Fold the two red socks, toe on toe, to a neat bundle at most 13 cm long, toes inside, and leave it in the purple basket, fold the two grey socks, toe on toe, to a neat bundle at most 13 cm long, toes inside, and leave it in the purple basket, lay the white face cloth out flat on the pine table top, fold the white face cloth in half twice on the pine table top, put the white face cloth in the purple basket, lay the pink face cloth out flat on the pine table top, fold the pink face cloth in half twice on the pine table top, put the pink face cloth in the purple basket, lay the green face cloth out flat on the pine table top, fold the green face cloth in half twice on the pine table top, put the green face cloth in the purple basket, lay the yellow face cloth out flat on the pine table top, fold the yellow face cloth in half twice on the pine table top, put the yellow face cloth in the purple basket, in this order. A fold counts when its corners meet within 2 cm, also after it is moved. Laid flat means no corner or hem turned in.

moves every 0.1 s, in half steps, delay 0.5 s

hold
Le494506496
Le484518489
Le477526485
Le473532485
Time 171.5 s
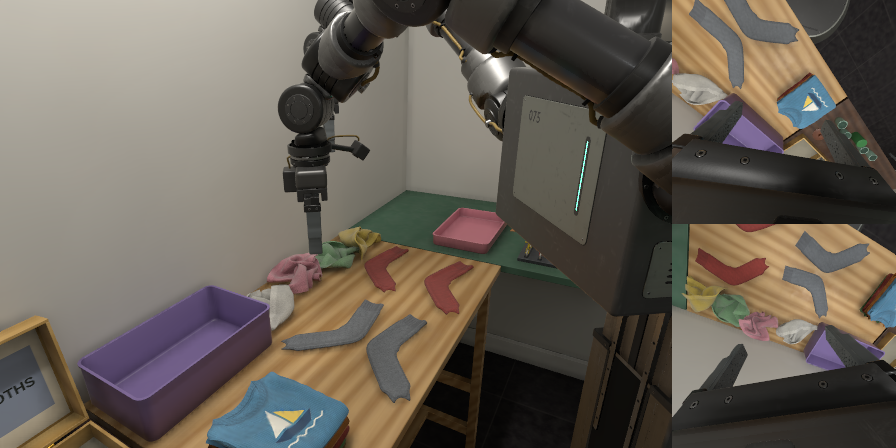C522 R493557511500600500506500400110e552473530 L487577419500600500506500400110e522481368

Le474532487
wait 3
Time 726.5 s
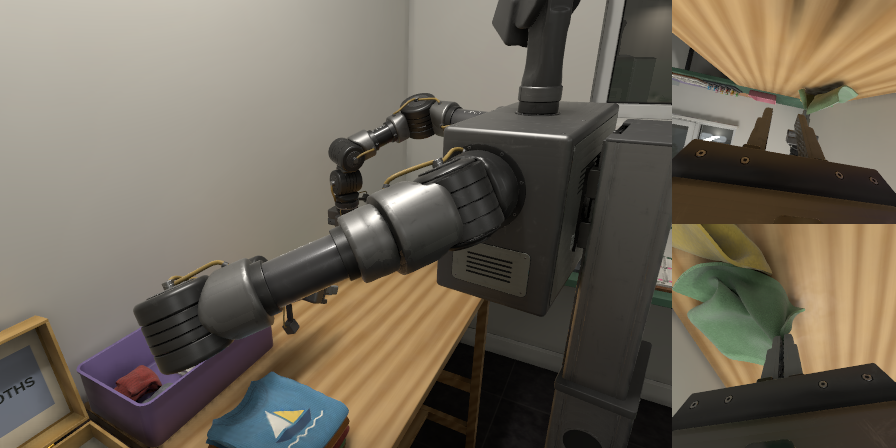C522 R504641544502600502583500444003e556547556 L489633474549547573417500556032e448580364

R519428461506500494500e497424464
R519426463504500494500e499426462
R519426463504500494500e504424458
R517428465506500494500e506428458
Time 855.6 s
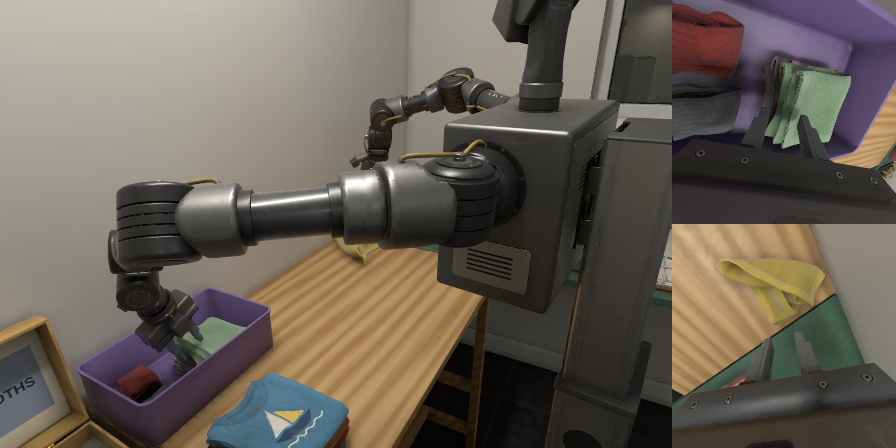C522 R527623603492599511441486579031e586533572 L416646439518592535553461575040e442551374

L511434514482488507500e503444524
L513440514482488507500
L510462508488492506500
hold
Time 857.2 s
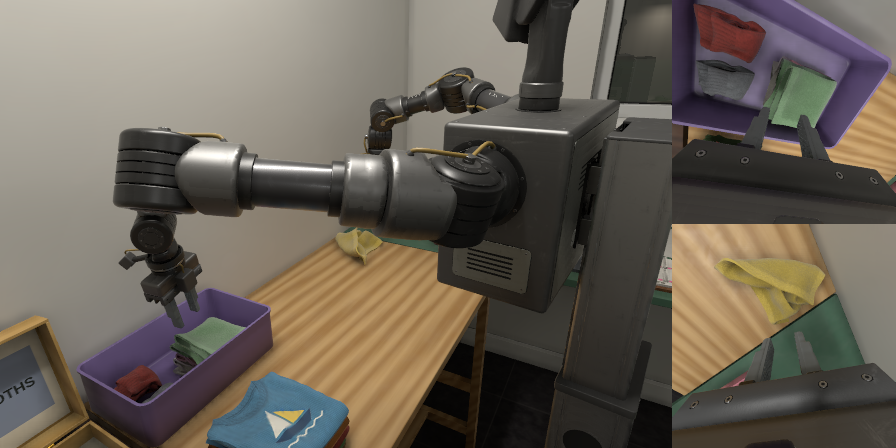C522 R527623603492599511441486579031e586533572 L417628440506599516537483591040e443536379

L500498496496464494500
L502498500496464494500
L502498498496464494500
L502498500496462494500
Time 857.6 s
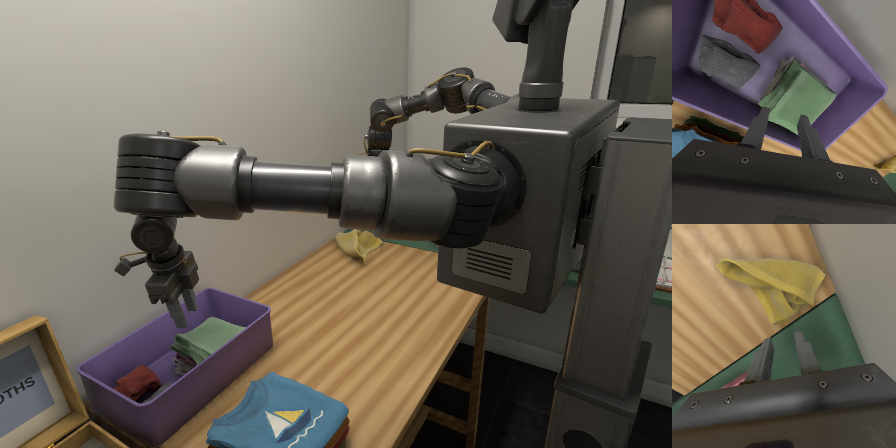C522 R527623603492599511441486579031e586533572 L417628440506599515513484598040e442537379

L500496500496462494500
L500498498496464494500e500500500
L500498498496464494500
L502498498496464494500
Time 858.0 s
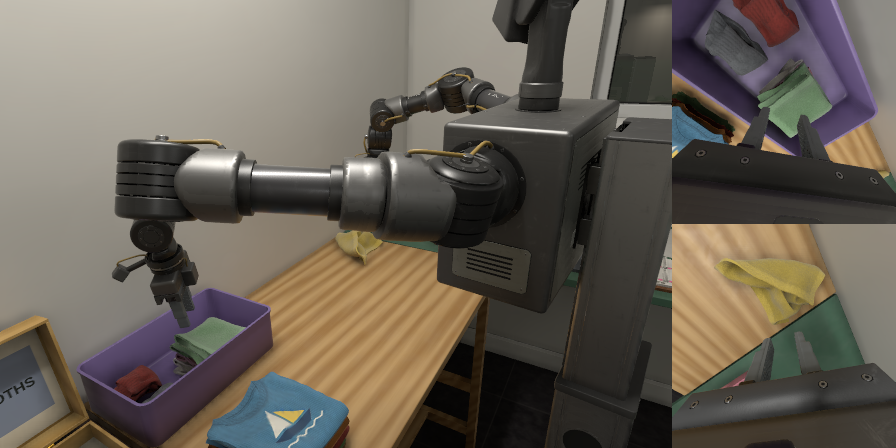C522 R527623603492599511441486579031e586533572 L417628439507599515488486598040e442538379

L502496500498464492500
L502498500498464492500
L502500498496464494500
L500498498496464494500
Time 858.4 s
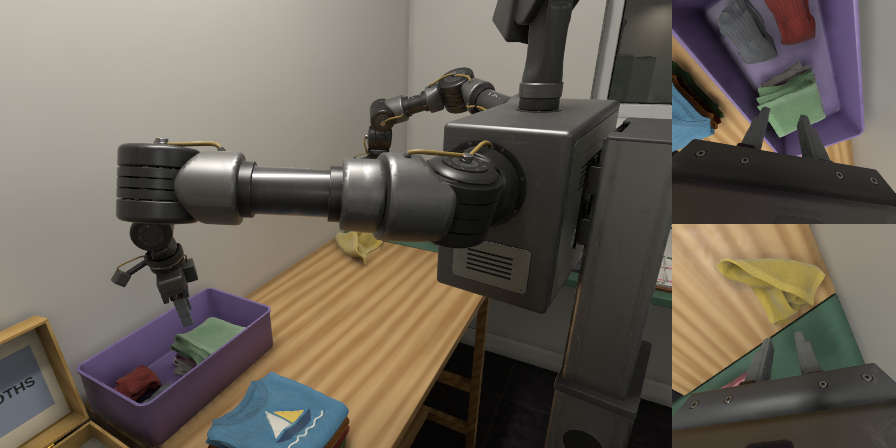C522 R527623603492599511441486579031e586533572 L417627439508599514462490592040e442539379

L500498498496464494500
L500498500496466494500
L502500500498478496500
hold
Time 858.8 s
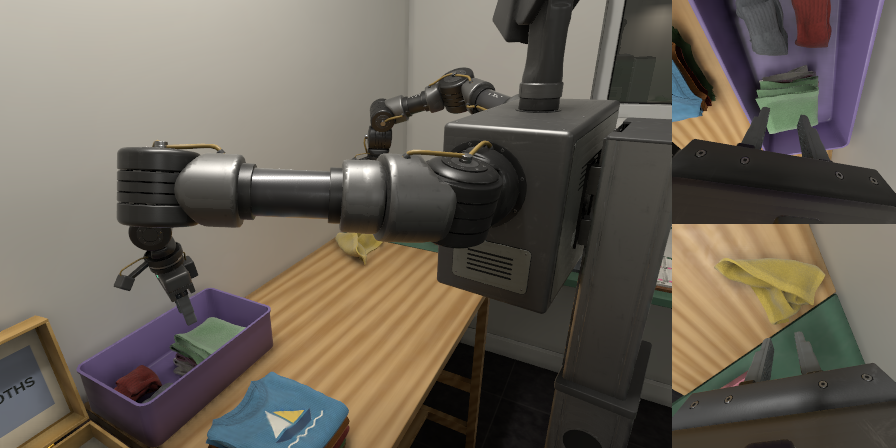C522 R527623603492599511441486579031e586533572 L418627439509599514440494580040e442540379

hold
hold
L500502500500514502500
L500504500500528504500
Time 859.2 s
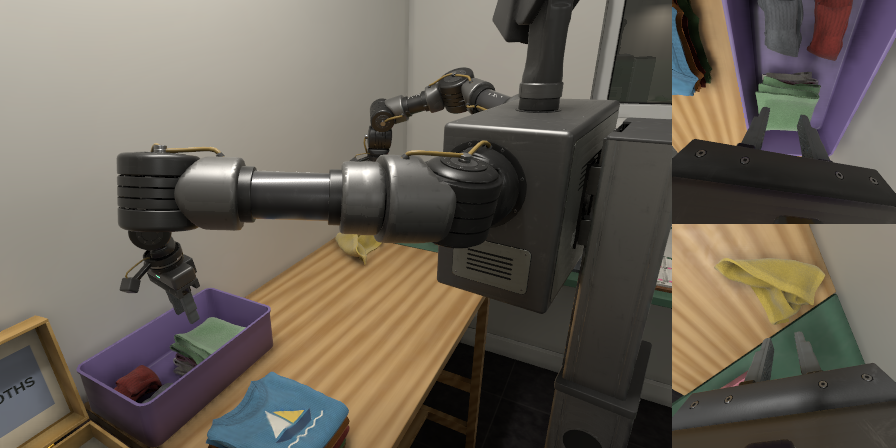C522 R527623603492599511441486579031e586533572 L418626439510599514423498564040e442541379

L500506502500538506500e500490512
L502508502500540506500
L502510502500538506500
L502512500500538506500
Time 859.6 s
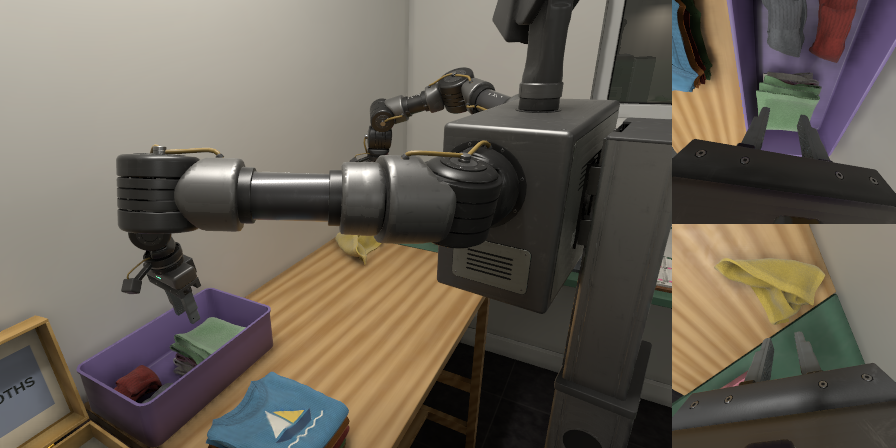C522 R527623603492599511441486579031e586533572 L418627439510598514422499563040e442541379

L502512500500538506500
L502514500500538506500
L502514502500538506500
L502514502500538506500
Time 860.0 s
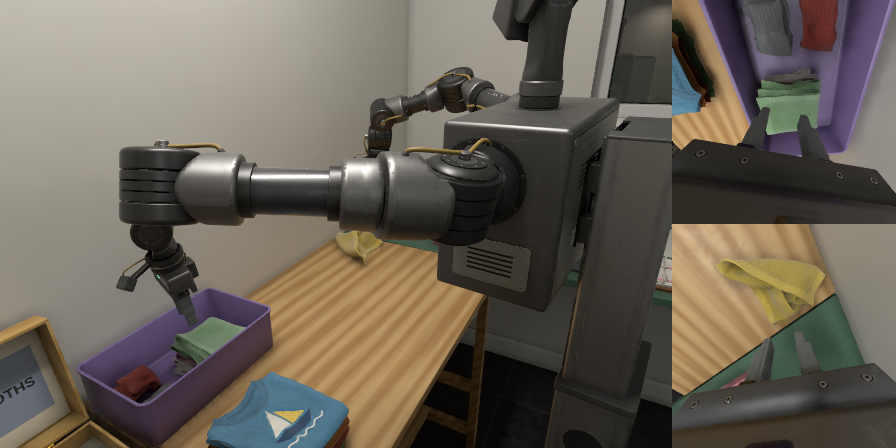C522 R527623603492599511441486579031e586533572 L418628439510599512441496580040e442540381

L504514502500538506500
L504516502500538506500
L502516502500538506500e501494514
L500516502500536506500
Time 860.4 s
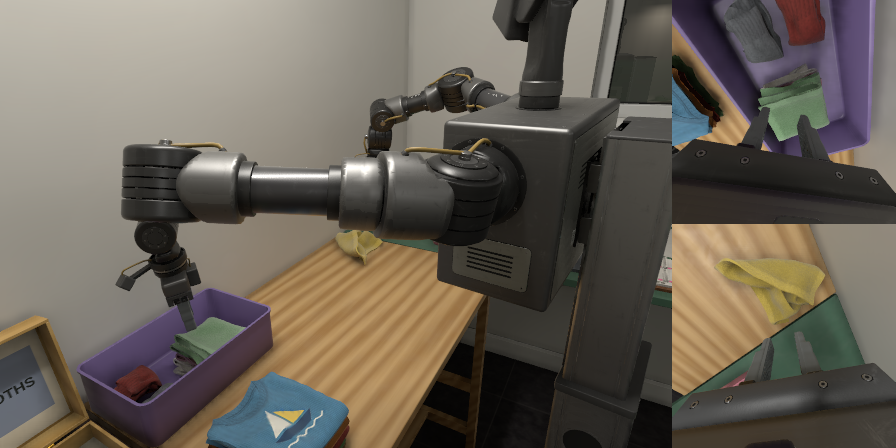C522 R527623603492599511441486579031e586533572 L418631439508599509463494593040e442540383

L502514502500536506500
L502516502500538506500
L502520502498540506500
L502522502496542504500
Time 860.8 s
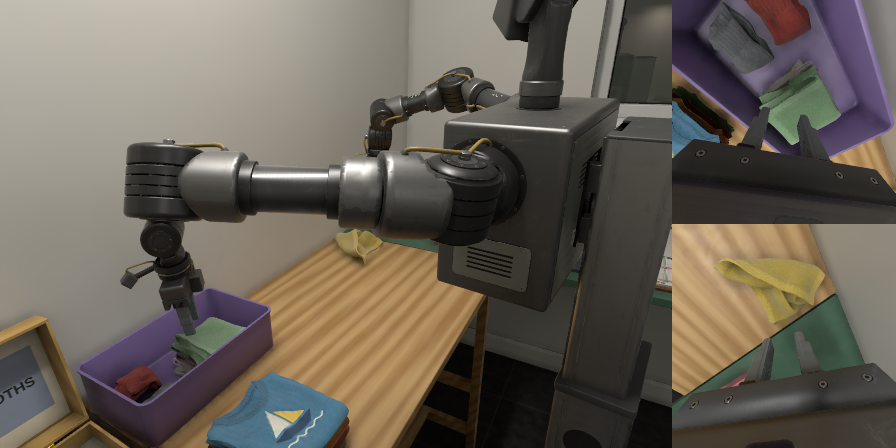C522 R527623603492599511441486579031e586533572 L419634440507600507489494599040e442540385

L504524502496542504500e499514516
L504526504496542504500e499518516
L504528502496542506500e499518514
L502530500496540506500
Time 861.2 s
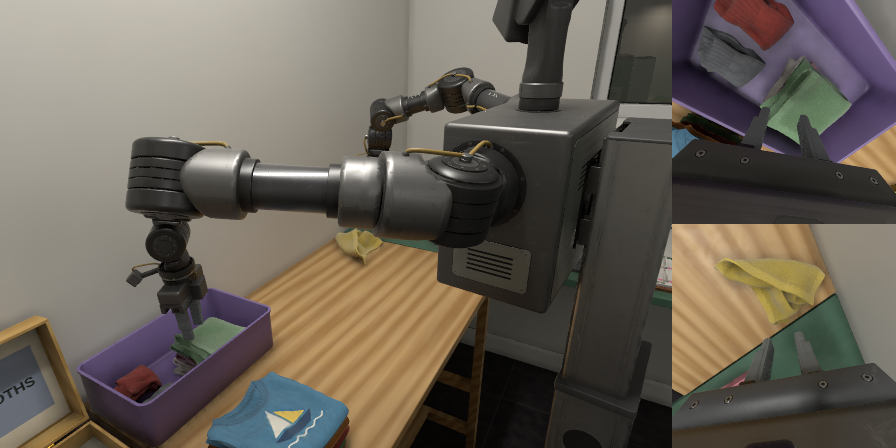C522 R527623603492599511441486579031e586533572 L419637440504600505515494599040e442540387

L502530500498526504500
L500532500
L500530500
L500526500
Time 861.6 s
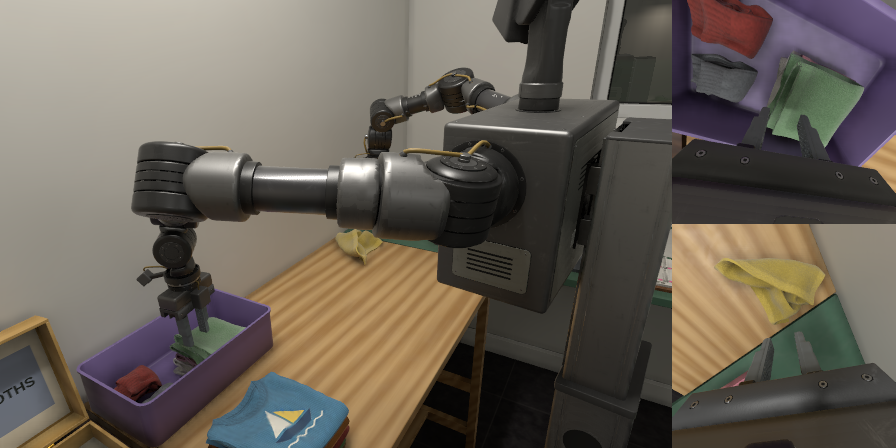C522 R527623603492599511441486579031e586533572 L420642441502600501542498591040e442542391

L500516500
L500506500500500500500
hold
hold
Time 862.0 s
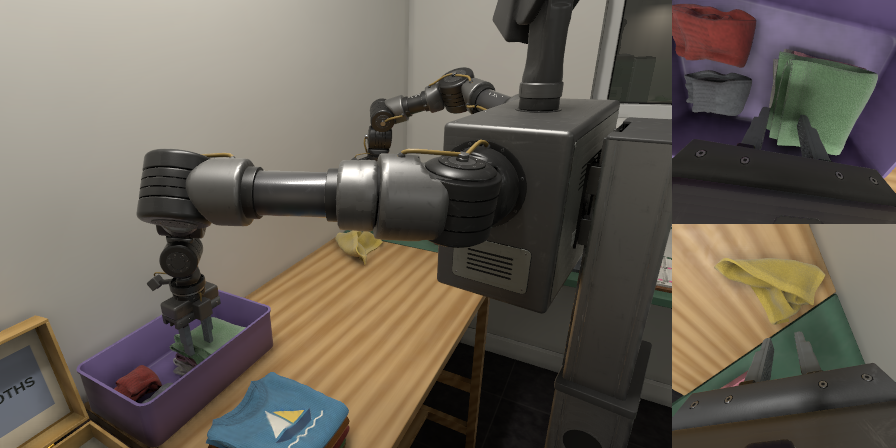C522 R527623603492599511441486579031e586533572 L420648441500600500556500583040e442545393

hold
hold
hold
hold
hold
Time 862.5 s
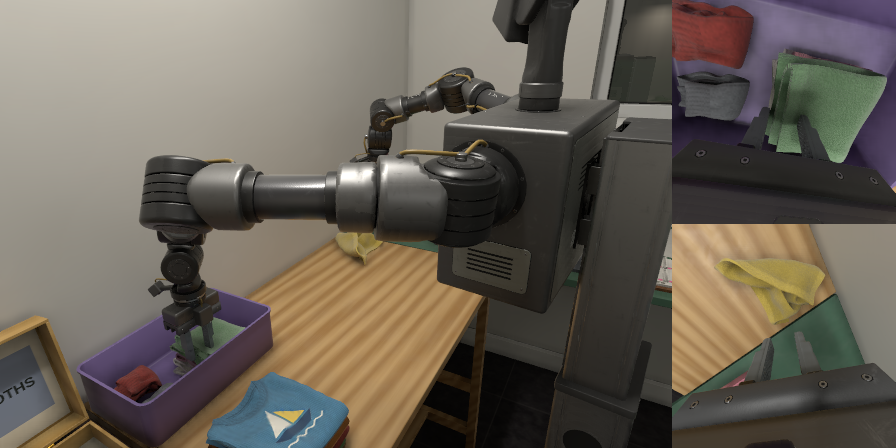C522 R527623603492599511441486579031e586533572 L420651441500600500556500583040e442548394

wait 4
L502502500498500500497
L504502502
L504502506498500502500
L504500506498500502497
L504500506
L506500506502500500497
L506502506
L504502506502500498497
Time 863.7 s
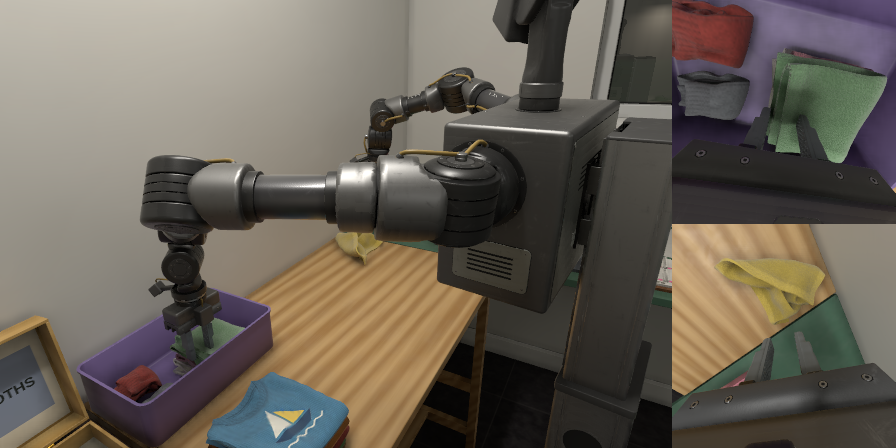C522 R527623603492599511441486579031e586533572 L420651441500600499556501583037e442548395

L504500506504500496500
L504500506506500496497
L504500504506500496500
L504500504506500496497
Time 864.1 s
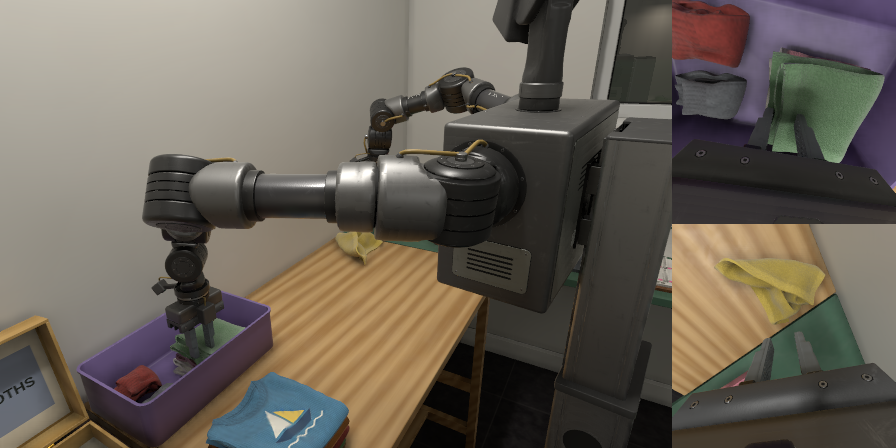C522 R527623603492599511441486579031e586533572 L421651442499600498556502583031e442548396

hold
L502500502502500498497
hold
L500500500500500500497
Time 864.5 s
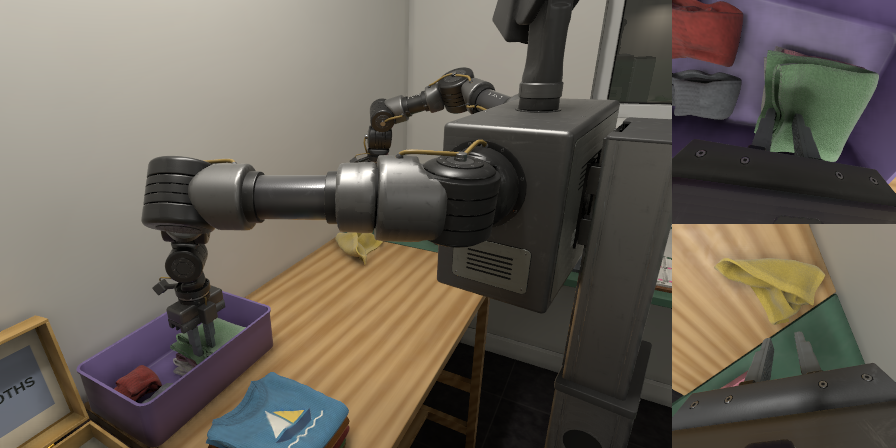C522 R527623603492599511441486579031e586533572 L422651443501600501556498583025e442548395

hold
L500500500500500500497
hold
L502500500500500500497
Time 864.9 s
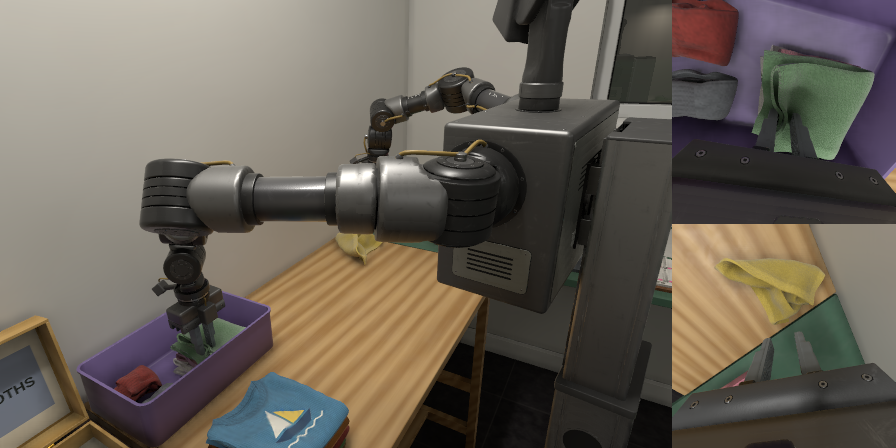C522 R527623603492599511441486579031e586533572 L422651444503600504556495583019e442549394

hold
L500500500500500500497
hold
L500502500500500500497
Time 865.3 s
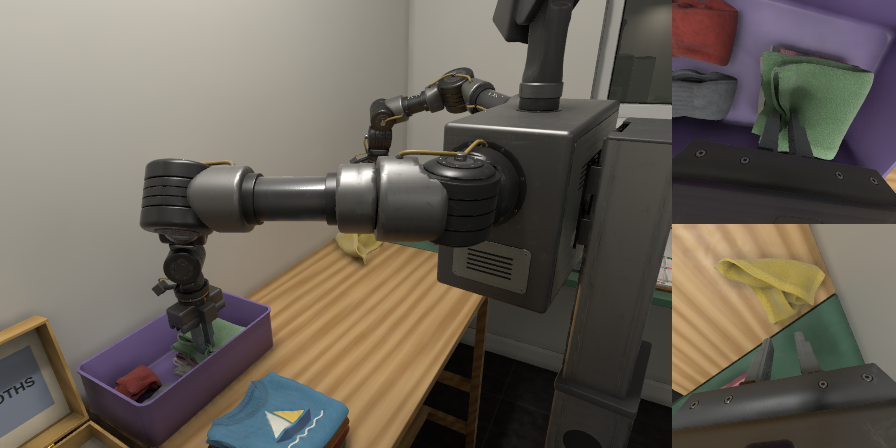C522 R527623603492599511441486579031e586533572 L422651444503600504556495583013e442549394

hold
hold
hold
hold
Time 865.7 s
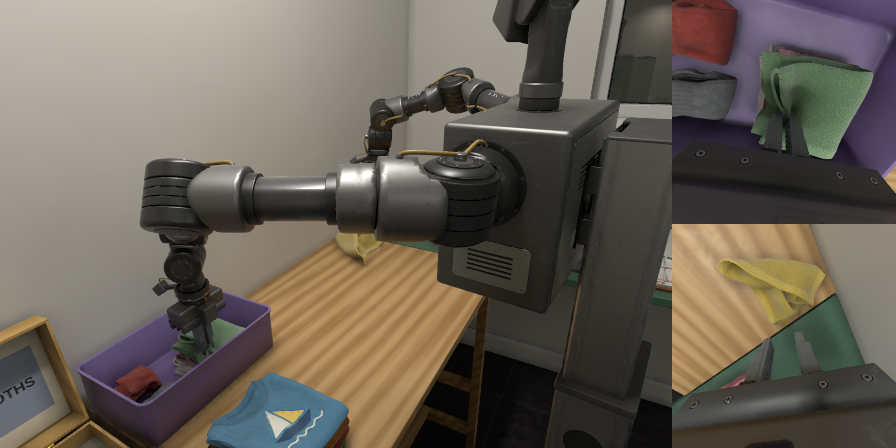C522 R527623603492599511441486579031e586533572 L422651444503600504556495583007e442549394

L500500500500500500506
hold
L500496500504500496506
L500490500512500492500
L498484498516500489500
L498480496518500487500
L496482496520500487500
L496488496525500485500
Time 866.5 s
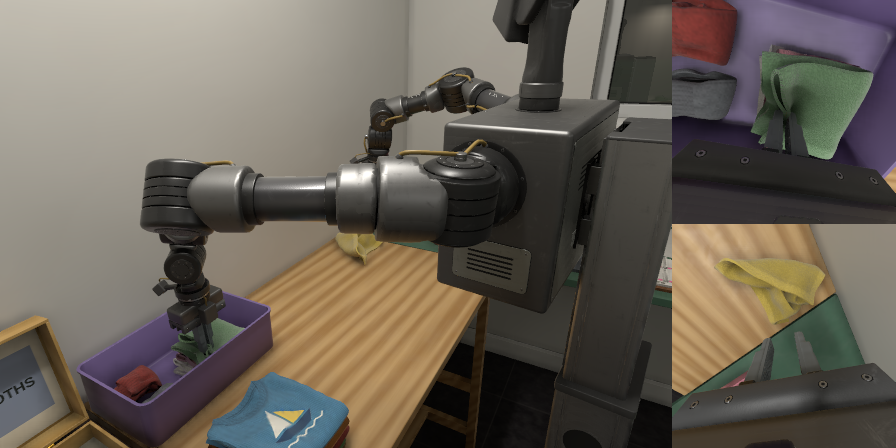C522 R527623603492599511441486579031e586533572 L422651444503600504556495583005e442549394

L496492496527500483500
L494494494527500483500
L494496494523500485500
L494498494518500487500
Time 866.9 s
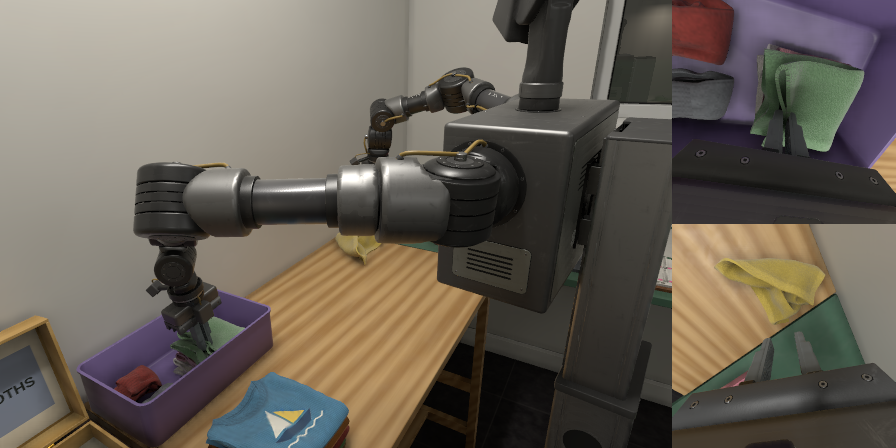C522 R527623603492599511441486579031e586533572 L422649444510599513555484582005e442549388

L494500494516500489500
L494502494514500491500
L494504494514498491500
L496502496514500491500
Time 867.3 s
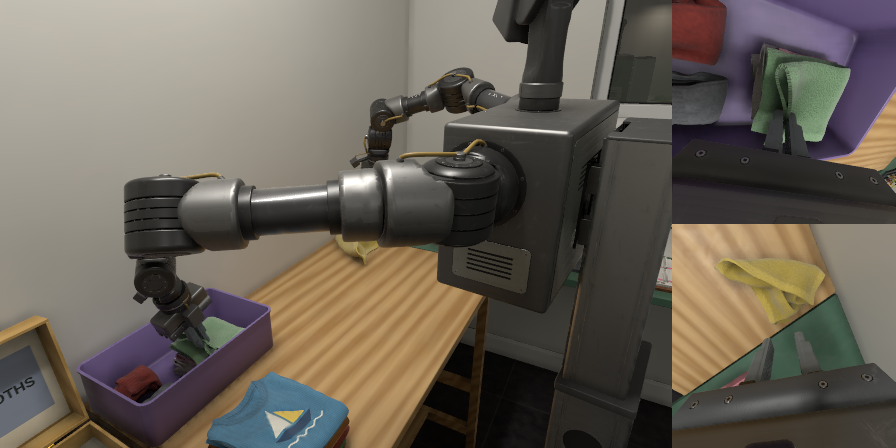C522 R527623603492599511441486579031e586533572 L421647443520594529552465578005e442551379

L496500496512500492500
hold
hold
L502500500
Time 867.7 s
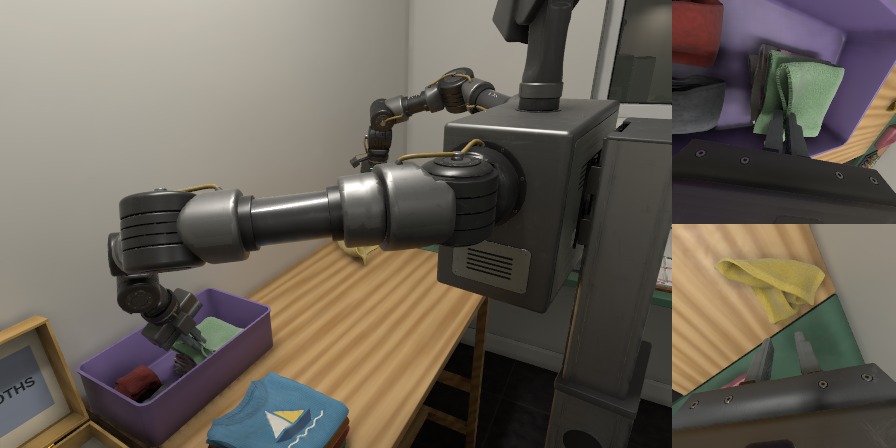C522 R527623603492599511441486579031e586533572 L420647442527588539549452573005e442554375

hold
hold
L498502498504500498500
L496502496506500494500
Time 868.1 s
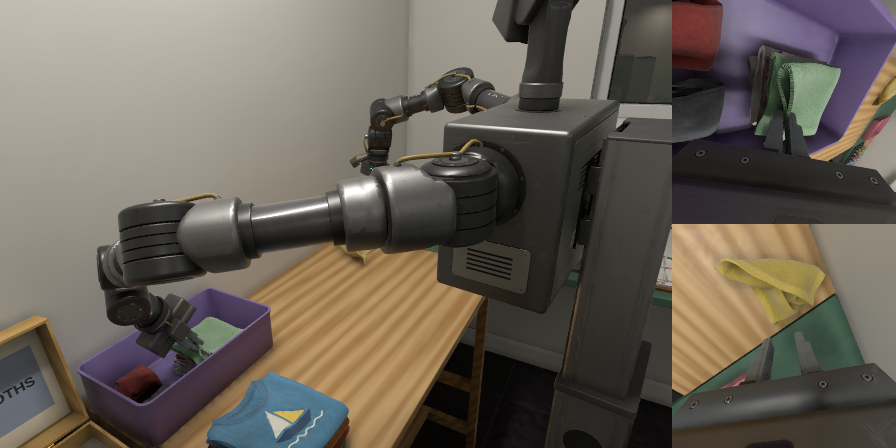C522 R527623603492599511441486579031e586533572 L419647441531583546546444569005e442557373

L494502494508500494500
L494502494508500494500
hold
hold
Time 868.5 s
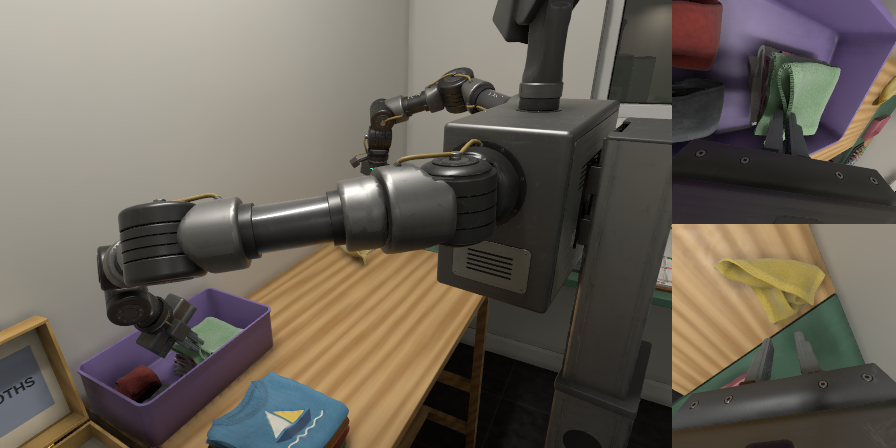C522 R527623603492599511441486579031e586533572 L419647441531583546546444569005e442557373

L500498500502500500500
hold
hold
L502500500
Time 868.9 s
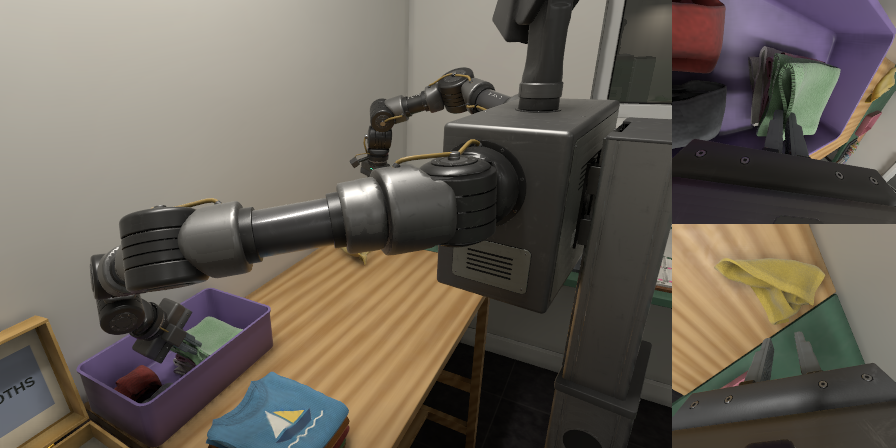C522 R527623603492599511441486579031e586533572 L418647440535579550544439566005e442559372

L500500500500500500510
L500500498498500500506
L498500498498500500517
L498500496498500502500
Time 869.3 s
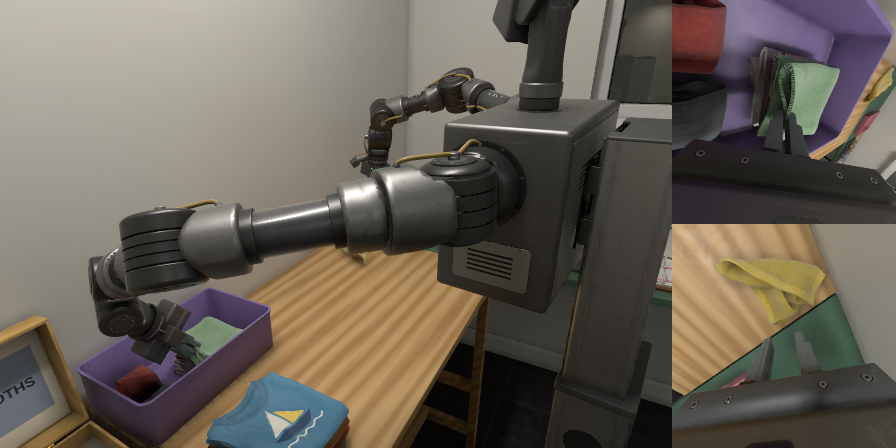C522 R527623603492599511441486579031e586533572 L418647440535579551544438565005e443559372

L496500492496500502519
L492498488494500504500
L491496486492500506521
L491494486490500508500
L491494486490500508505
L491492486490500508500
